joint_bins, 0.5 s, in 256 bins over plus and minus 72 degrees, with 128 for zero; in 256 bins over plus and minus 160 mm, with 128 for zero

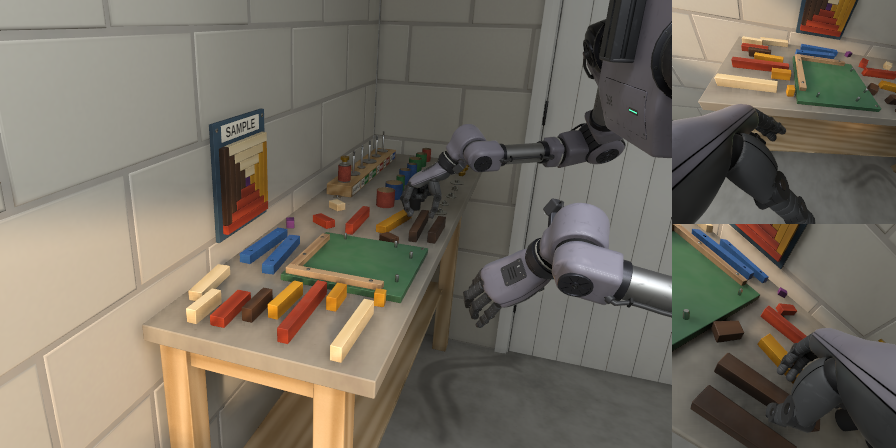R joints -24 43 119 18 -56 36, 386 -431 893, 0 0 -100, 99 -16 0, 39, tips 15 20 124, 23 74 125, 5 74 125, -11 40 66, -27 37 60. L joints -34 12 135 -145 70 -153, 236 68 930, -19 -63 -75, -96 -5 28, 96, tips 15 12 123, 26 -105 124, 5 -106 125, -16 -106 122, -40 -102 103. Torso joints 760. Base. Camera 407 976 1387, 14 -92 -36, -99 -15 2

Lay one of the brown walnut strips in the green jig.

131 120 122 126 130 120 105 128 128 128 128 128 128 128 128 128 128 128 128 128 128 128 128 128 128 128 128 128 255 128 128 128 128 128 128 128 128 128 128 128 128 128 128 128 128 128 128 128
